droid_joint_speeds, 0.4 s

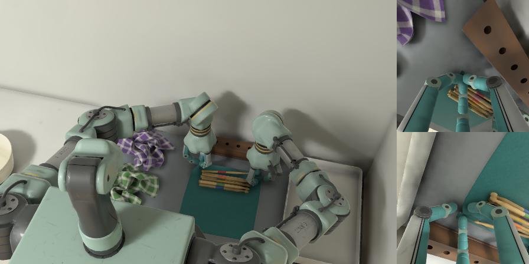R joints 59 32 -64 80 100 -112 -13, 556 -228 12, 0 0 -100, -1 100 0, 24, tips 0 -21 144, 17 10 144, -16 9 144. L joints 72 0 -85 60 -140 103 13, 558 -41 31, 0 0 -100, 97 -25 0, 0, tips 0 8 143, 6 -4 142, -7 -3 143. Torso joints 386. Camera -302 -239 1205, 63 15 -76, 24 -97 0

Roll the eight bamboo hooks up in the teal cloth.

[0.00, 0.00, 0.00, 0.00, -0.01, 0.00, 0.01, 1.00, 0.000, 0.049, -0.019, -0.059, -0.035, -0.027, 0.061, -0.033, -0.030, 0.00, 0.00, 0.00, 0.01, 0.00, 0.00, 0.00, 0.90, 0.000, 0.000, 0.000, 0.000, 0.000, 0.000, 0.000, 0.000, 0.000, 0.000]
